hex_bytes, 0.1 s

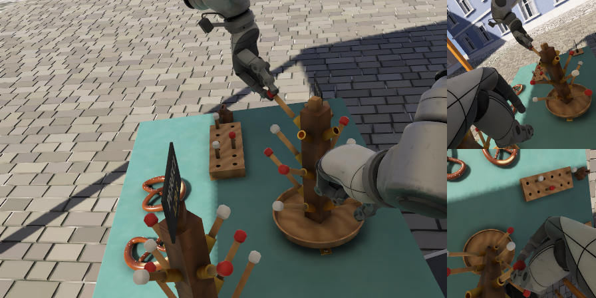R 44 443 887, 55 64 -53, -27 74 62, 5, tips 16 36 134, 17 67 135, 7 48 68, -11 47 60. L 128 450 513, 0 96 30, 50 25 -83, 12, tips 15 -31 134, 16 -71 136, 7 -47 80, -11 -44 71. Base. Camera 772, -7 54 84, 99 13 0

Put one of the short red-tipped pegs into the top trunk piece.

7F67F08027DC7FC80FFFF800800800800800800800800800800800800800800800800800800E26800800800800800800800800800800800800800800800
